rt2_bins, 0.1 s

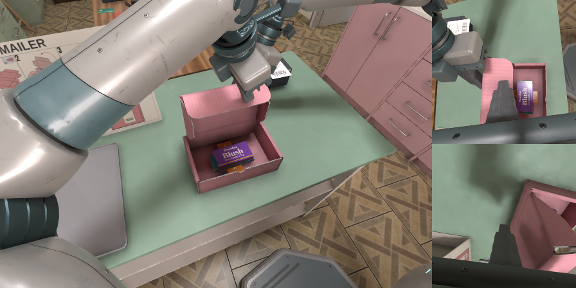R 653 -46 140, 6 37 -93, -98 17 0, 0. L 569 -19 223, 14 -40 -91, -98 10 -19, 0. Base. Camera 305 245 552, 48 -32 -82, -56 -83 0

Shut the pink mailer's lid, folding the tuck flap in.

0 128 128 128 128 128 128 254 128 128 128 128 128 128 255 128 128 128
